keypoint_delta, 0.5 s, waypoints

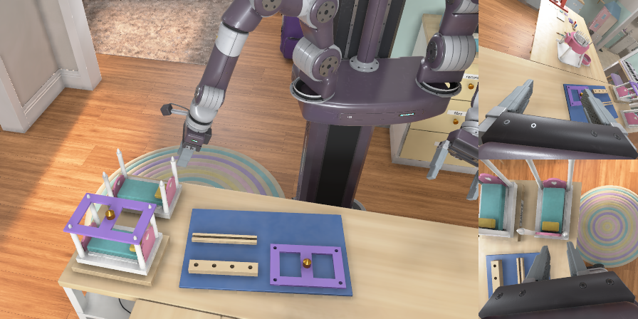R -159 839 895, -38 92 -3, -5 1 100, 34. L 496 739 695, -46 53 -71, -89 -32 33, 94. Base. Camera 1007, 0 69 73, 100 0 0

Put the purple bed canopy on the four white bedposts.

R665499403508500487496500498 L501500500500500500500500500 B500500500
